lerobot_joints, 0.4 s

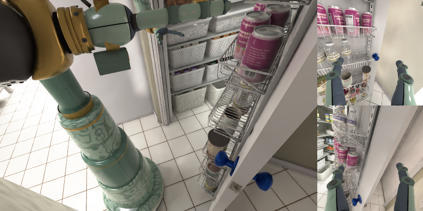R joints 20 -2 -25 92 69 -46 16, 427 117 681, 40 91 -8, 88 -36 32, 83, tips 0 -49 96, 0 49 97. L joints -45 56 -27 69 47 74 97, 128 393 481, 97 -20 -11, -20 -98 2, 83, tips 0 50 96, 0 -49 97. Torso joints 796. Camera 541 -22 736, -56 41 -72, 68 72 -11
{"right_j1.pos": 20.4, "right_j2.pos": -1.7, "right_j3.pos": -24.8, "right_j4.pos": 91.6, "right_j5.pos": 68.8, "right_j6.pos": -46.3, "right_j7.pos": 15.8, "right_grip.pos": 100, "right_thumb_x.pos": 0.0, "right_thumb_y.pos": -49.5, "right_thumb_z.pos": 96.5, "right_index_x.pos": 0.0, "right_index_y.pos": 49.0, "right_index_z.pos": 96.9, "left_j1.pos": -44.6, "left_j2.pos": 56.1, "left_j3.pos": -27.4, "left_j4.pos": 68.6, "left_j5.pos": 47.3, "left_j6.pos": 73.6, "left_j7.pos": 97.0, "left_grip.pos": 100, "left_thumb_x.pos": 0.0, "left_thumb_y.pos": 49.7, "left_thumb_z.pos": 96.4, "left_index_x.pos": 0.0, "left_index_y.pos": -49.4, "left_index_z.pos": 96.7, "t1.pos": 796.2}

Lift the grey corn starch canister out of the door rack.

{"right_j1.pos": 18.6, "right_j2.pos": -1.2, "right_j3.pos": -24.9, "right_j4.pos": 93.5, "right_j5.pos": 68.7, "right_j6.pos": -46.2, "right_j7.pos": 16.4, "right_grip.pos": 100, "right_thumb_x.pos": 0.0, "right_thumb_y.pos": -49.5, "right_thumb_z.pos": 96.5, "right_index_x.pos": 0.0, "right_index_y.pos": 49.0, "right_index_z.pos": 96.9, "left_j1.pos": -44.8, "left_j2.pos": 56.2, "left_j3.pos": -26.6, "left_j4.pos": 69.7, "left_j5.pos": 48.8, "left_j6.pos": 72.4, "left_j7.pos": 96.6, "left_grip.pos": 100, "left_thumb_x.pos": 0.0, "left_thumb_y.pos": 49.7, "left_thumb_z.pos": 96.4, "left_index_x.pos": 0.0, "left_index_y.pos": -49.4, "left_index_z.pos": 96.7, "t1.pos": 796.2}
